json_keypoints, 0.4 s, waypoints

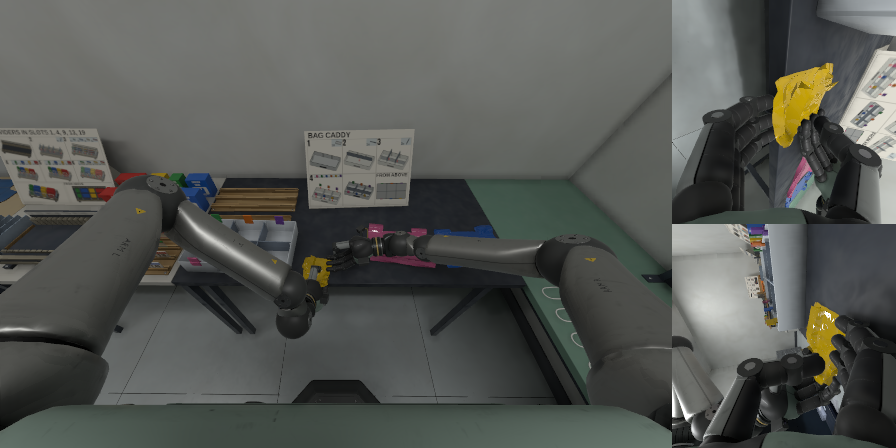R 532 30 833, 0 98 -21, 0 -21 -98, 19, tips 0 27 111, 23 65 147, 0 64 147, -23 64 147. L 458 56 769, 70 -14 -70, 71 0 71, 44, tips 0 45 145, 23 -19 146, 0 -17 146, -23 -16 147. Base. Head 0 49. Camera 133 -1 1432, 66 0 -75, 0 -100 0
{"right": {"points": [532.1, -87.0, 858.0, 532.1, 34.5, 852.1, 532.0, 26.4, 814.2], "thumb": [0.0, 27.2, 110.9], "index": [23.0, 64.6, 146.9], "middle": [0.0, 63.7, 147.2], "ring": [-23.0, 64.1, 146.9]}, "left": {"points": [374.0, 73.5, 853.3, 480.7, 56.3, 791.9, 435.1, 56.6, 746.4], "thumb": [0.0, 45.0, 145.0], "index": [23.0, -19.1, 146.2], "middle": [0.0, -17.1, 146.0], "ring": [-23.0, -15.9, 146.6]}, "base": [0.0, 0.0, 0.000], "head": [0.000, 0.852]}

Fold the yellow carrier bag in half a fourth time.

{"right": {"points": [531.9, -87.8, 856.4, 531.9, 33.9, 851.5, 531.8, 25.3, 811.3], "thumb": [0.0, 27.3, 110.9], "index": [23.0, 66.1, 147.1], "middle": [0.0, 66.2, 147.1], "ring": [-23.0, 66.0, 147.1]}, "left": {"points": [373.2, 74.3, 853.2, 476.1, 56.1, 788.2, 437.6, 56.7, 749.8], "thumb": [0.0, 35.9, 145.2], "index": [23.0, -14.6, 147.1], "middle": [0.0, -15.0, 147.0], "ring": [-23.0, -14.3, 146.9]}, "base": [0.4, 0.2, 0.000], "head": [0.005, 0.853]}
